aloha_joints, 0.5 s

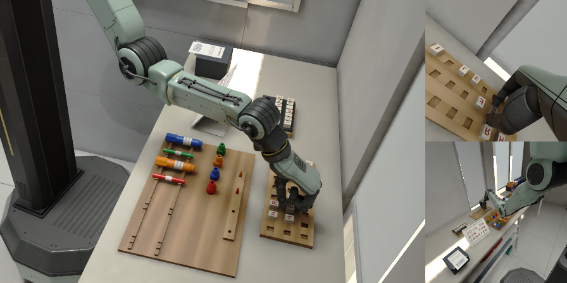R joints 17 36 63 11 -64 -28, 790 -162 35, 1 -10 -99, 99 13 0, 4, tips 19 40 149, 21 74 150, 8 52 85, -14 49 75. Torso joints 638. Base. Camera 767 -869 805, -20 72 -67, 93 36 11
[0.289, 0.632, 1.104, 0.194, -1.112, -0.487, 0.03, 0.019, 0.040, 0.149, 0.021, 0.074, 0.150, 0.008, 0.052, 0.085, -0.014, 0.049, 0.075, 0.638, 0.000, 0.000, 0.000]

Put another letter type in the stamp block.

[0.280, 0.626, 1.231, 0.216, -1.240, -0.514, 0.00, 0.021, 0.053, 0.145, 0.023, 0.063, 0.146, 0.008, 0.052, 0.078, -0.014, 0.050, 0.070, 0.638, 0.000, 0.000, 0.000]
